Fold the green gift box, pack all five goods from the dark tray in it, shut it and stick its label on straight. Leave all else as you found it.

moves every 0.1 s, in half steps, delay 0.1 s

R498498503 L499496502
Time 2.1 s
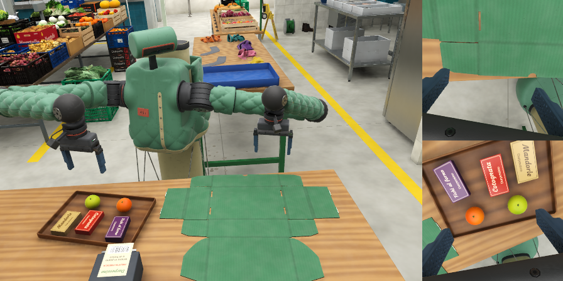C529 R386642473500600500403500526110e285603547 L545660514500600500403500526110e611659606

R498494503 L499494502
R499490502e507498493 L498490503e501488496
R499482502e508488491 L498482503e501480496
R498474503e507480493 L498474503e501472496
R498466503e507474493 L499466502e501464496
R498462503e508470491 L499460502e501458496
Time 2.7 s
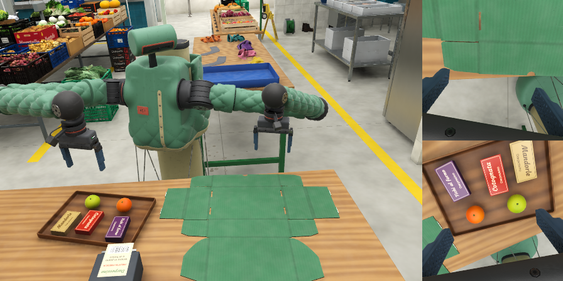C529 R386639472500600500403500526110e285600547 L545657514500600500403500526110e611656606

R501454503e510462492 L499452502e501452496
R501448503e510458492 L498446503e500450493
R498442503e510456492 L499442504e499450490
R498444503e509456494 L499444502e500448493
R498450503e509460494 L498450503e502450494
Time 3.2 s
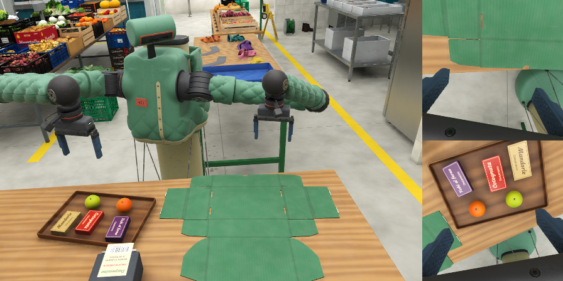C529 R386627473500600500403499526110e285588547 L545644514500600500403500526110e611645605

R499458502e510466492 L498458503e501456496
R499460502e508468491 L499460502e501458496
R499458502e508464491 L499458502e501454496
R498454503e507462493 L498454503e501452496
R499452504e509460494 L498452503e500452493
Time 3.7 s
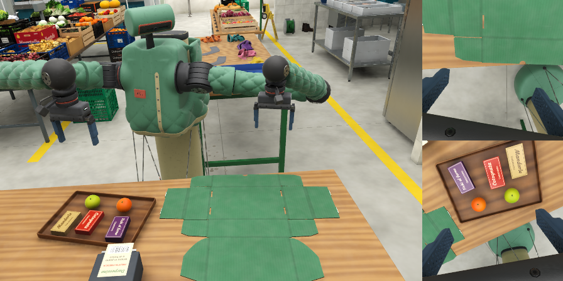C529 R386616472500600500403500526110e285577547 L545634514500600500403500526110e611633605

R499456504e510464492 L498454503e500456493
R498458503e508466491 L498456503e499456494
R498456503e508464491 L499454502e501452496
R498454503e508460491 L499454502e501450496
R498454503e510460492 L498454503e501450496
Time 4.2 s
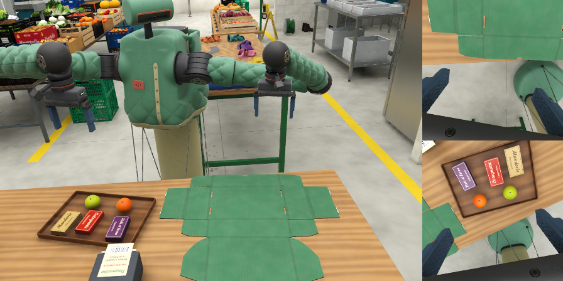C529 R386604473500600500403499526110e285566547 L545621514500600500403500526110e611622605

R499456502e510462492 L498454503e501452496
R499454502e510464492 L498454503e500454493
R498456503e510466492 L498454503e500456493
R498460503e508468491 L498460503e501456496
R498460503e508466491 L498460503e501456496
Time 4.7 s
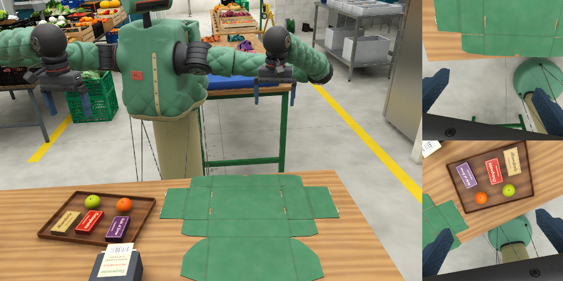C529 R386592472500600500403500526110e285554547 L545610514500600500403500526110e611611605

R498454503e510460492 L499452502e499452494
R498452503e510460492 L501452503e500450493
R499458504e510466492 L499458504e501454496
R498458503e511466490 L498458503e500456493
R498458503e511466490 L498456503e500454493
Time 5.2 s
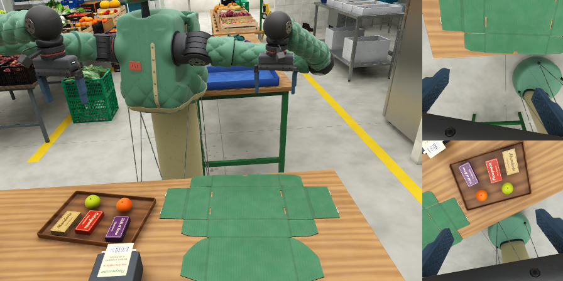C529 R386581473500600500403500526110e285543547 L545599514500600500403500526110e611600606

R499456502e511466490 L498456503e500454493
R498460503e511468490 L498460503e500458493
R498462503e508470491 L498462503e499458494
R498458503e508464491 L498456503e499452494
R499452504e511460490 L498450503e500448493
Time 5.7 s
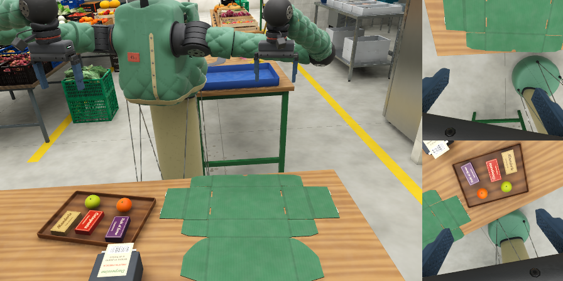C529 R386571472500600500403500526110e285533547 L545589514500600500403500526110e611590605

R499452504e511460490 L498452503e500450493
R498460503e511464490 L498460503e501452496
R498468503e508468491 L498466503e501454498
R498474503e508476491 L499474502e499464497
R498482503e509488489 L499480502e503476495
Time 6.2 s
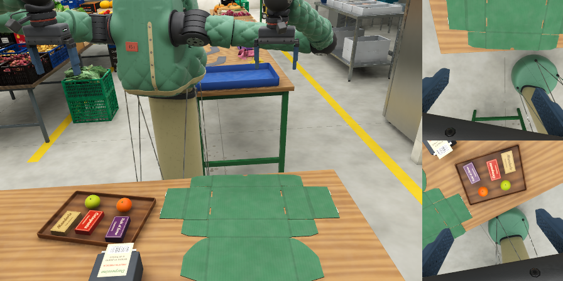C529 R386561473500600500403500526110e284522547 L545578514500600500403500526110e611578606

R498490503
hold
L498494503
R498496503
hold
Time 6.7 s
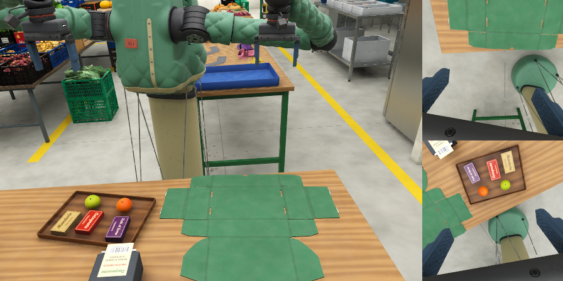C529 R386559472500600500403499526110e284520547 L545577514500600500403500526110e611576606

hold
E488502
E462507
E430513
E406517
E399518
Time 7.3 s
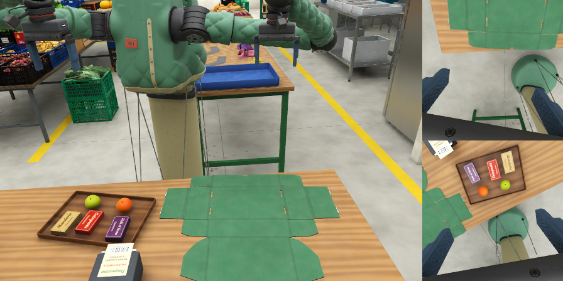C529 R386559472500600500403500526110e284520547 L545576514500600500403500526110e611576606

E415515
E446510
hold
hold
hold
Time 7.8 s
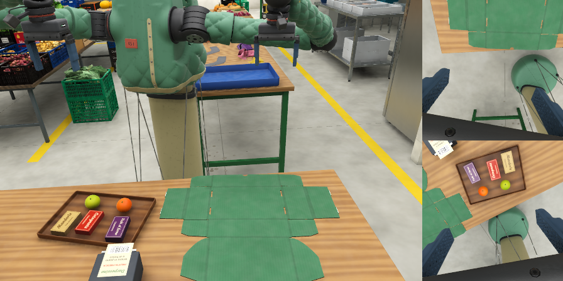C529 R386559472500600500403500526110e284520547 L545576514500600500403500526110e611576606

hold
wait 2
B500500502
B499503511
B496508528
B494513545
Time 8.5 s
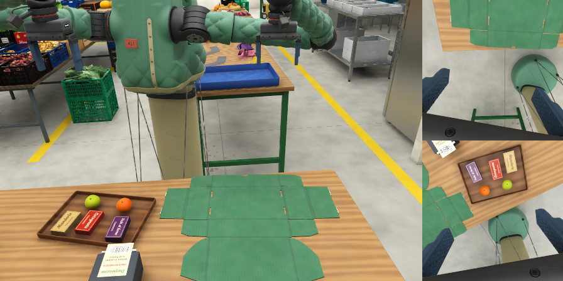C529 R390559471500600500403500524110e286519545 L549576517500600500403500524110e613576609

B492516555
B491517561
B492516558
B493515552
B495510535
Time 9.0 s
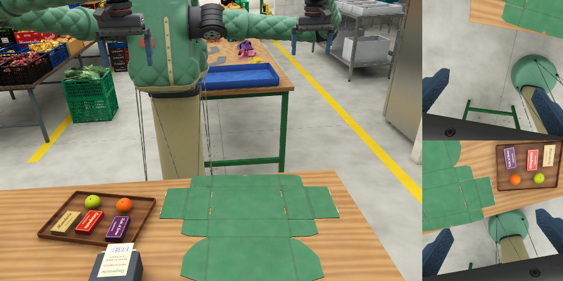C529 R440558472499600500400499503110e320519522 L586577548499600500400499503110e626576650

B498505517
hold
hold
hold
hold
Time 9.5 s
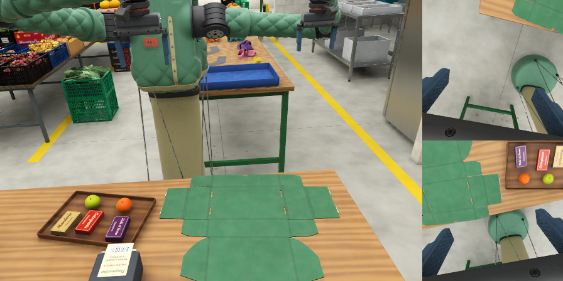C529 R447559472500600500400500499110e330520517 L589576555500600500400500499110e629575662

hold
hold
hold
hold
hold
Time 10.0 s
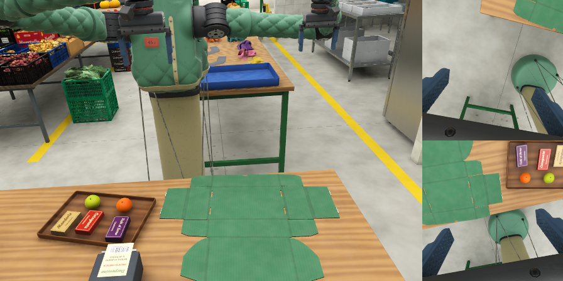C529 R449558473499600500400499499110e331519516 L591576556500600500400500499110e629576663

hold
hold
L501498504
L499498502500502500500
L496500499
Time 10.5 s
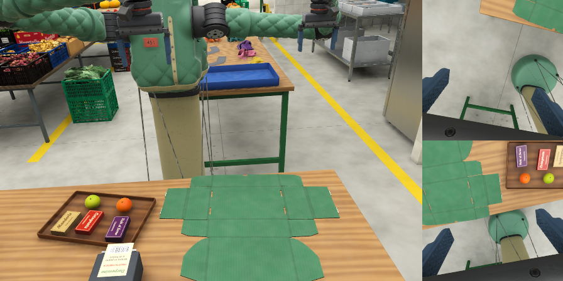C529 R449559472500600500400500499110e331519516 L591576555500600500400500499110e629576662

L492500497499504502500
L492500497499504502500e502500488
L493502496500504500500e502502482
L494502494500506500500
L494504494499508502500
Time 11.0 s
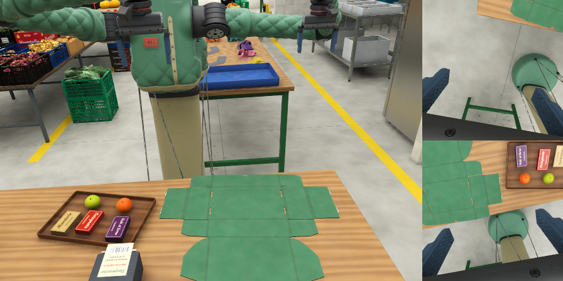C529 R448559472500600500400500499110e331519516 L590578554499600501400499503110e629577661

L492504493499508502500e503500484
L490504491499508502500e504502482
L491504489497510501500e502500480
L489506488499510502500e504498482
L489508488499510502500e502500480
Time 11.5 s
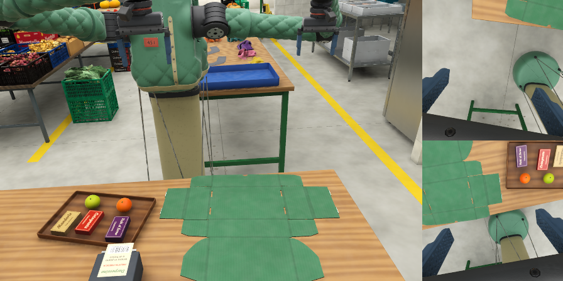C529 R449559472499600500400499499110e331519516 L589580550497600500401497511110e629578658

L487506487499512504500e502498480
L487508487499512504500e502498480
L488508485499514502500e504498480
R499496504 L489508484497514501500e503498478
L487510483497514501500e503498478
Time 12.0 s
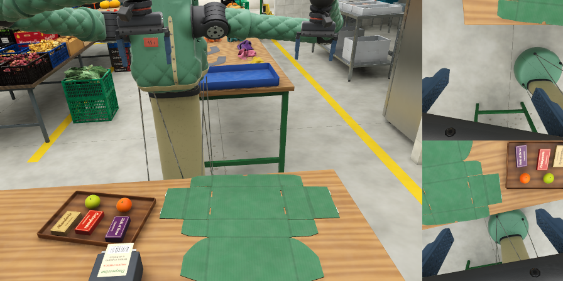C529 R449558472499600500400499499110e331519516 L586583546495600500403495523110e630579654

L487510483499514502500e502498473
L485508482499516502500e503494472
L485508480497516503500e501494471
L485510480497516503500e502496475
L485510482497516501500e501492471
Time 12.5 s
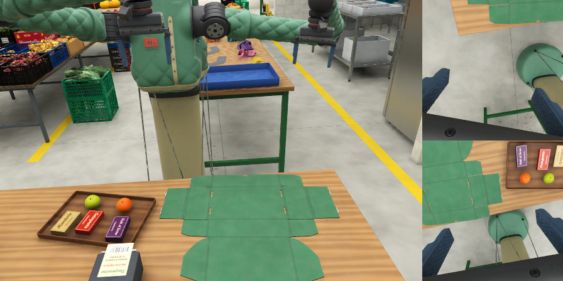C529 R449559472499600500400499499110e331519516 L583587540492600499407493536110e630581649

L483510482499518502500e503488472
L483510480499518502500e504488474
L483508480497520501500e503486472
L483510480497520501500e504488476
L485508480497518501500e502486473
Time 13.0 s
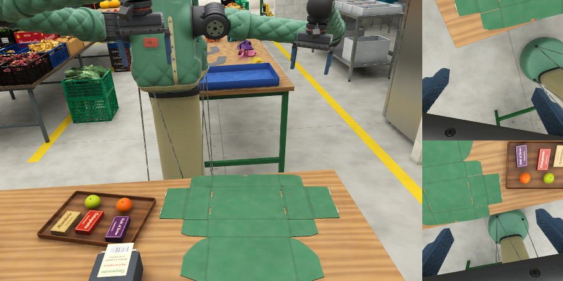C529 R449559472499600500400499499110e331519516 L579590534491600500415493552110e630581643

L485508480498518499500e503482472
L485510482498518499500e504482476
L485508482497520501500e502480473
L485508482497520501500e502480473
L487508481498520499500e505476478
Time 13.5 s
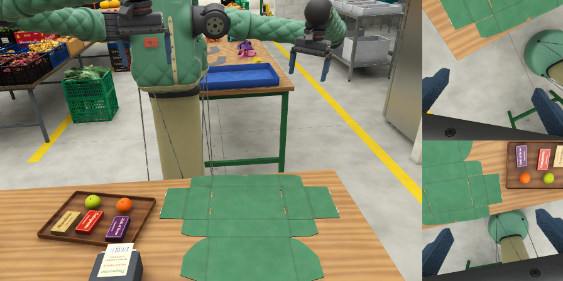C529 R449559472499600500400499499110e331519516 L576594528490600500425493566110e630581637

L489508484498518499500e503472478
L488508485498518499500e503472478
L490510486496520499500e502474480
L492508487496520499500e503474484
L492508487498518499500e502474480
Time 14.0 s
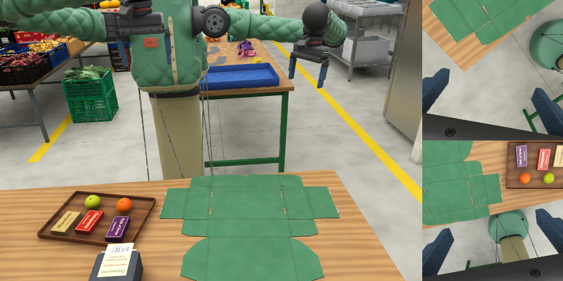C529 R449559472499600500400499499110e331519516 L573597523491600500438495579110e630579632

L494508487498518499500
L495508490499518497500e503478484
L497506491499518497500e501482479
L499506491499518497500e500494481
L499508491498516499500e497510478
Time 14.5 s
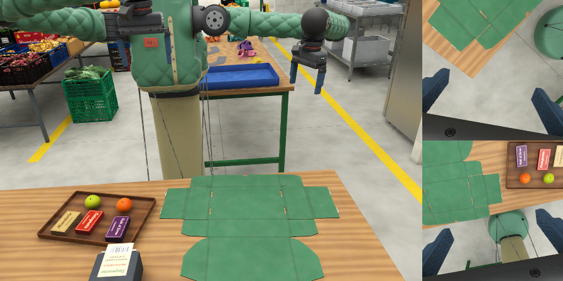C529 R449559472499600500400499499110e331519516 L572600518493600501453496588110e631571629

L501508492498516499500e497516482
L500508494496516499500e495518477
L500506494497516497500e497518482
L502506494499516497500e497518478
L503506492499516497500e497514478
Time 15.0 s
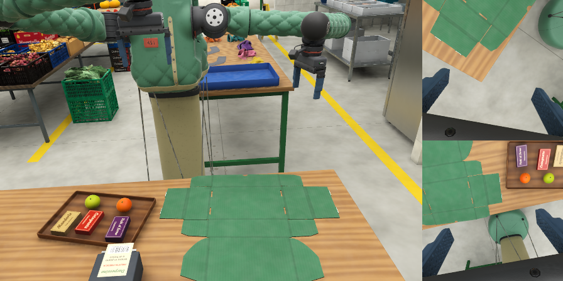C529 R449558472499600500400499499110e331519516 L573603515494600500467498594110e631567628

L504508495499514497500e496516480
L504506495499514497500e497512482
L506506496498514499500
L506504496498512499500e497508482
L507506498501512498500
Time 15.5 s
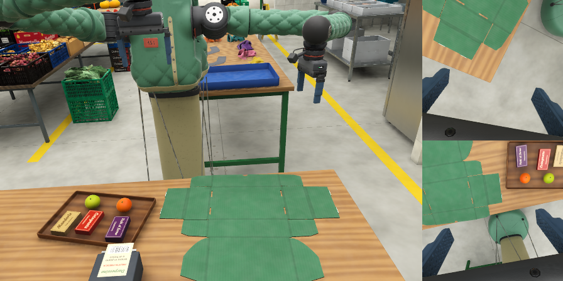C529 R449559472500600500400500499110e331519516 L574606513496600500480499598110e631565626

L507504498499512497500e498508487
L507506498499512497500
L506506500499510497500e499502485
L506506500501510498500
L509502499501510498500
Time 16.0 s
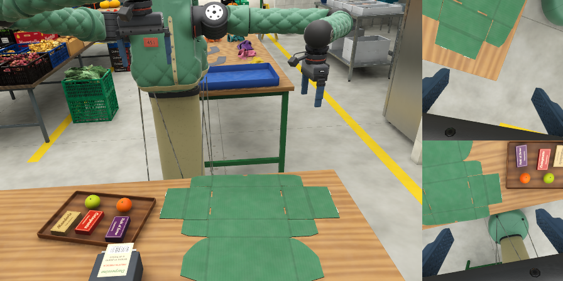C529 R449559472499600500400499499110e331519516 L577608512498600500490500599110e632562626

L506504500501510498500e500506487
L506504502498508499500
L506502500498508499500
L506504502501508498500
L506504502501508498500e501504485
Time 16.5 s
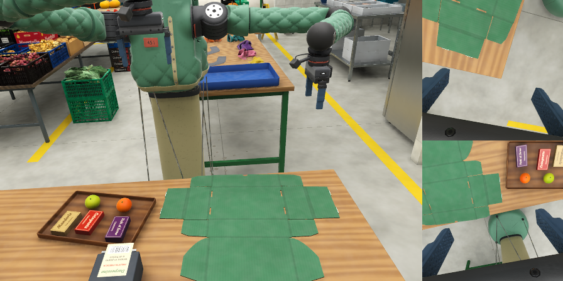C529 R449559472499600500400499499110e331519516 L579610511499600500499500600110e632561627

L506502502498506499500
L506500502498504499500
L503502503501504498500
L504500501501504498500
L504500501500504500500
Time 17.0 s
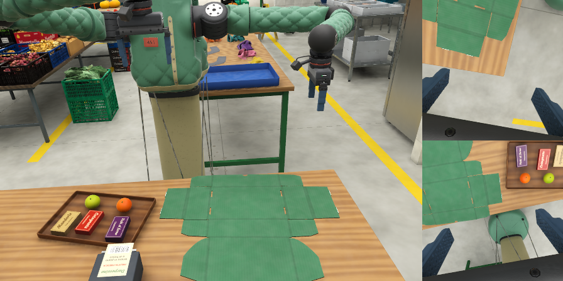C529 R449559472499600500400500499110e331519516 L581612511500600500504500600110e632560627

L503500503500504500500
L501498503
L499498502498502499500
L499498502498502499500
hold
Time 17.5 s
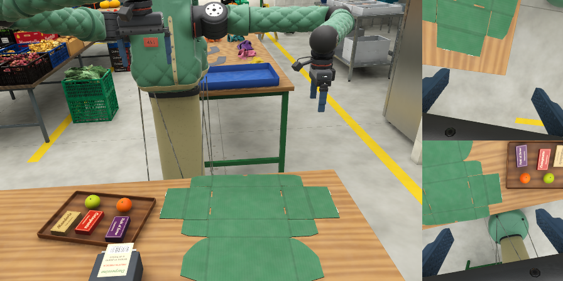C529 R449559472500600500400500499110e331519516 L582612511500600500507500600110e632560628

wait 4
L498494506
L498492506
hold
hold
R501540521500516500490 L476520503500500500491
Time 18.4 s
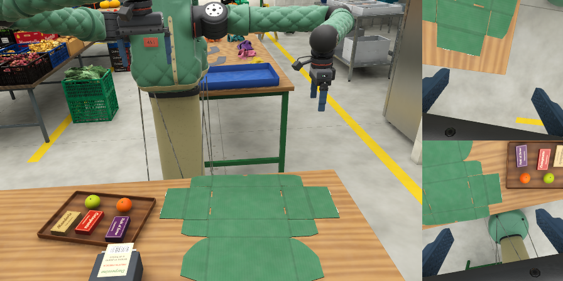C529 R449559472500600500400500499110e331519516 L582612511500600500507500600110e632559628

R503582541500534500481 L456542505500500500482e498522468
R505602548500540500500 L448554506e496524467
R506598546498540499486 L448550504500500500491
R507598549500540500500 L449552506
R507596549501540498491e508540488 L451550507500500500491
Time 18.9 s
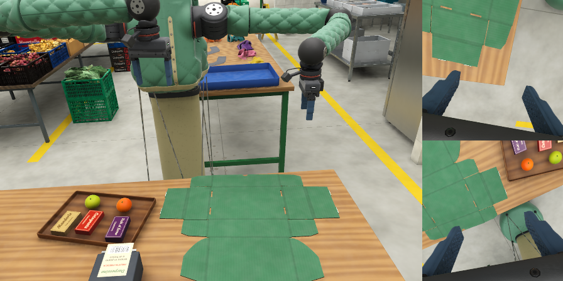C529 R450576480499600500402499522082e328526515 L574621512500600500507500600084e631563624

R508598551500540500500 L449552506
R507596551500540500490 L449552507500500500492
R507596549500540500500 L450552505
R506598546501540498491 L450552505500500500491
R507600549501540498500e519548487 L450552505
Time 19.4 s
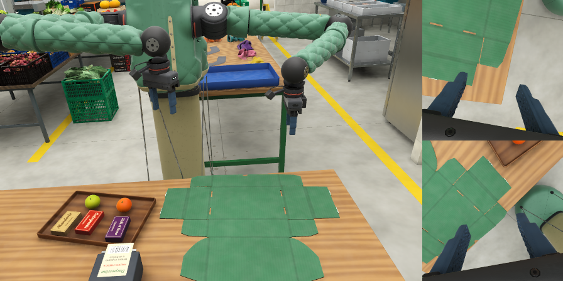C529 R453605494499600500419499559062e329537513 L560638513500600500507500600066e630569617

R507600549500540500490e519548487 L450554505498500499491
R507596549498540499500 L456554506
R506596546498540499490 L460556506500500500491
R507600549500540500500 L460560506e485536463
R506600546500540500497 L463562505500500500491
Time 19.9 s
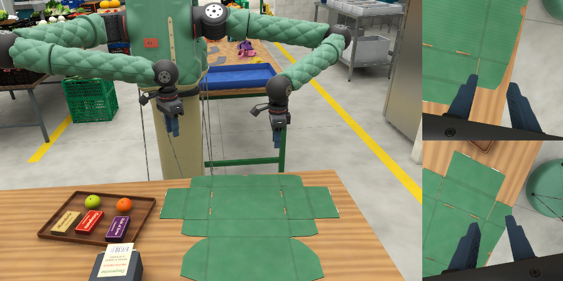C529 R455633506499600500447500585033e332550511 L548653514500600500507500600039e627579610

R505602542501540498500 L467562504
R505602537501540498500 L470564503
R504602533500540500500e524572497 L475564505
R503606528500540500500 L480566504
R503604522498540499500 L486562504
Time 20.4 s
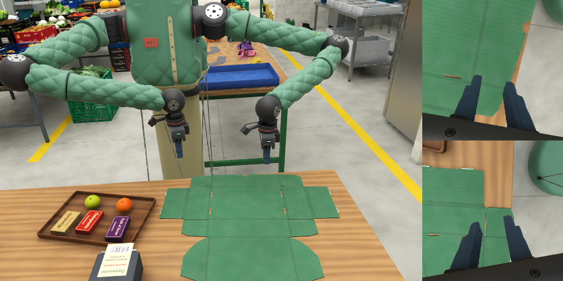C529 R457658515500600500478500598030e337569509 L540669514500600500507500600030e624587604

R501602517498536499500 L489558503
R498592512500522500500 L491552501
R498576506500508500500 L493546502
R499554502 L495542503
R499538502e512524502 L499538504
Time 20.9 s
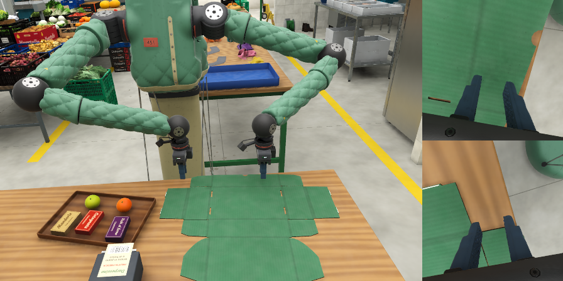C529 R458687520499600500507500600030e340587512 L537687514500600500507500600030e621595601

R497528501e510516501 L499532502
R497520501e510514501 L497524501
R497510501 L497514501
hold
hold
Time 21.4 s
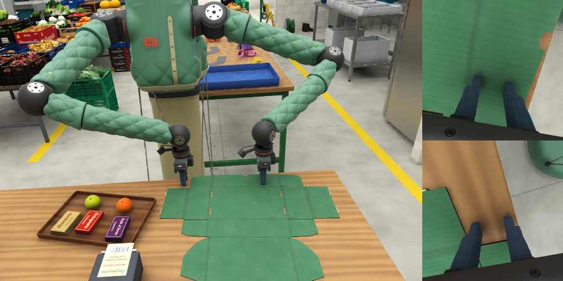C529 R458694520500600500507500600030e342591512 L537694514500600500507500600030e620598600

R504502501500480500500
R509500499500464500500
R515498499500472500500
R519498500
R516498501
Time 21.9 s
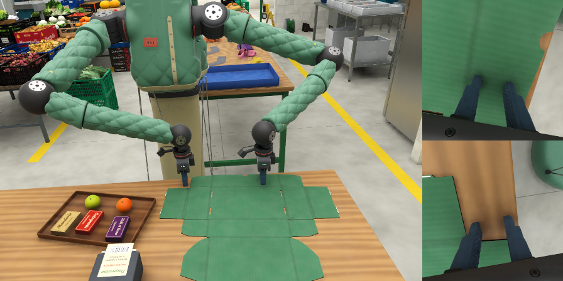C529 R459694519499600500490500600030e344590511 L537694514500600500507500600030e620598600

R510498501498500499500
R506496502492500497500
R506496502485500495500
R506494502480498496500
R506494502480502496500
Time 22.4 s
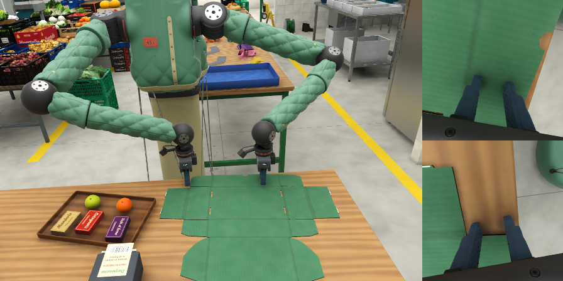C529 R461694519500600494490506599030e346589511 L537694514500600500507500600030e620598600

R509496503486518498500
R511498506494536498500e514522502
R508496507499542497500e509524505
R504494506504536495500e496522507
R504490501517506487500
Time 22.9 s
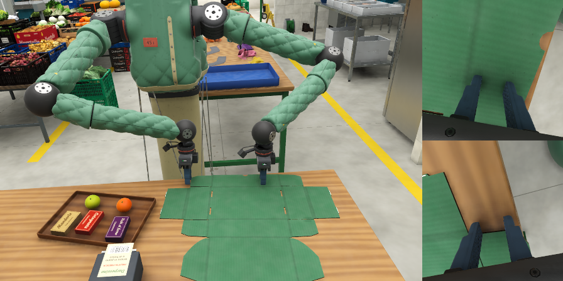C529 R462693520497599485511515598030e348592511 L537694514500600500507500600030e620598600

R507482498526478477500
R511468497518480472500
R515462499506492470500
R525458500498498468500
R536458499497500465500
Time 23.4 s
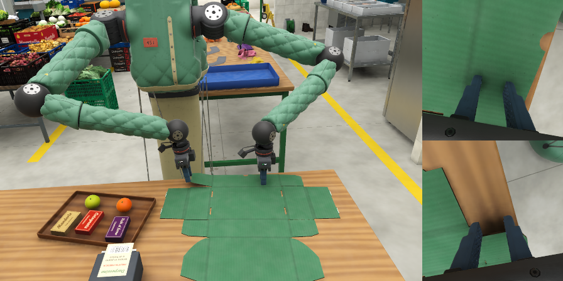C529 R463688519514599499507500600030e337593514 L537694514501600500507500600030e620598600

R549460497498500468500
R554468497498500474500
R559476499499500479500e521516499
R564480498499500483500
R558488498
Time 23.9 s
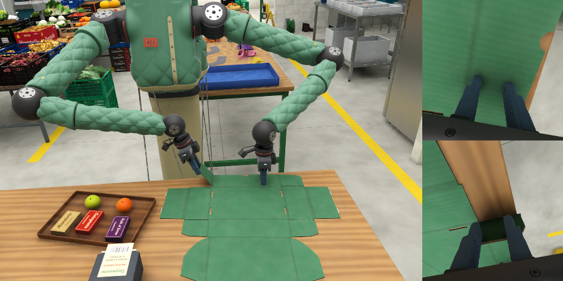C529 R474680519536593497507500600030e334597516 L537694514500600500507500600030e620598600

R551498498
R549508497
R553520499
R549532499e556524495
R540540499e553526499 L494512504
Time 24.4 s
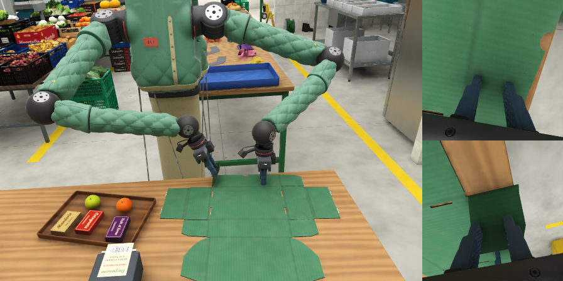C529 R491681517541591497507500600030e346601514 L537694514500600500507500600030e620598600

R528542499e537528504 L494496504
R515538501e525528506 L501476504
R506524502e516516503 L529456501
R501514504 L564448498
R501506504 L589464498
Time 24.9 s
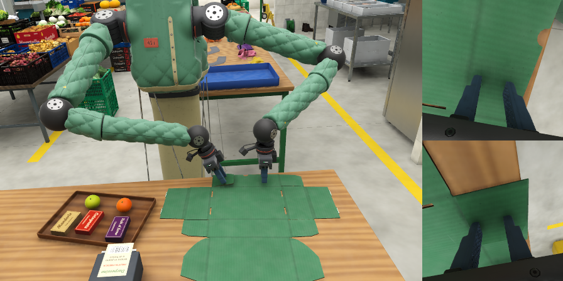C529 R499691517542591497507500600030e354607515 L540690514500600500507500600030e621595602

L600486497
L605498495
L606500493
L604504492
L595512493
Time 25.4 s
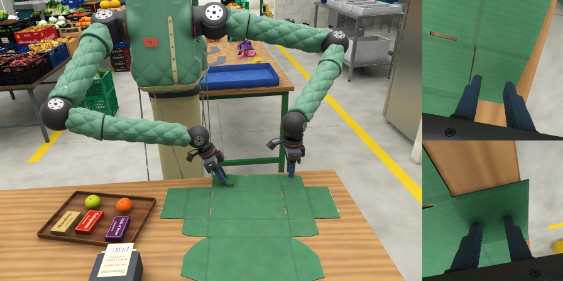C529 R499691517542591497507500600030e354607515 L566686512500600500507500600030e627583613

L564524498e501496498
L527534501
L506530500
L499522504
L499510504
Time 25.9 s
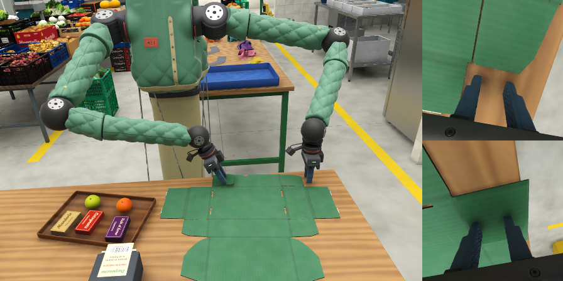C529 R499691517542591497507500600030e354607515 L581693511500600500507500600030e628582615

hold
hold
L494498498500520500500
L491498497500538500500
L484498499500530500500
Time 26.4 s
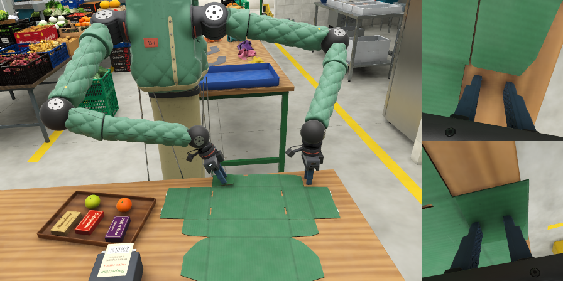C529 R499691517542591497507500600030e354607515 L581694511500600500508500600030e627582615

L479498501
L482498503
L485498501
L485496501492500504500
L486494504484502505500
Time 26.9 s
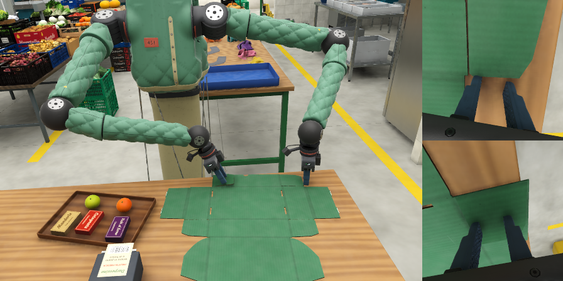C529 R499691517541591497507500600030e354607515 L579694511501600500524500597030e627583614

L488494504481502506500
R501506503 L488494504483498507500
L485496506487482506500
L483496507494466504500
L487496506499458502500
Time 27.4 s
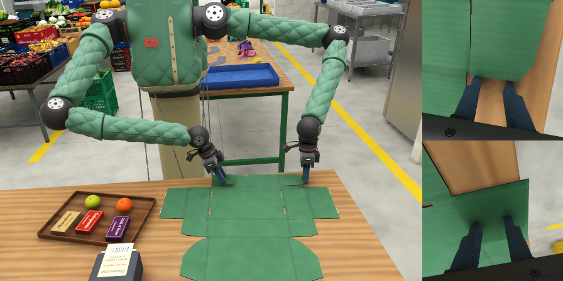C529 R498691517541591497507500600030e354607515 L578693511499599486519514597030e629579619

L490494505503464503500
L489488503518494510500
L485482499530520518500
L482472498523522525500
L479464501510510528500
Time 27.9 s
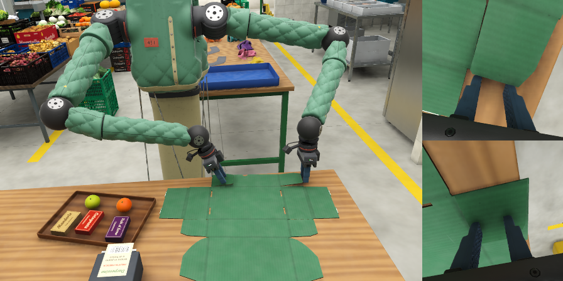C529 R498691517541591497507500600030e354607515 L577692512496600497504503600030e628581616

L471458505504502533500
L462458506501500534500
L450462505503498530500
L444466505503498524500
L437474505502500520500
